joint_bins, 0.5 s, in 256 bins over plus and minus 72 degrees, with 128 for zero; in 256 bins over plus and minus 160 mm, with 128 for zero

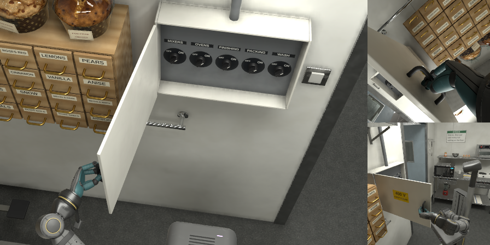R joints 87 -71 60 69 -8 82 -36, 370 136 1325, -25 -97 7, 97 -25 1, 0, tips 13 40 102, 18 39 104, 4 37 101. Torso joints 525. Camera -287 416 2549, 44 -37 -82, -61 -79 4

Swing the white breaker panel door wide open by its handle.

137 128 134 115 129 124 129 2 128 128 128 128 128 128 128 128 128 128
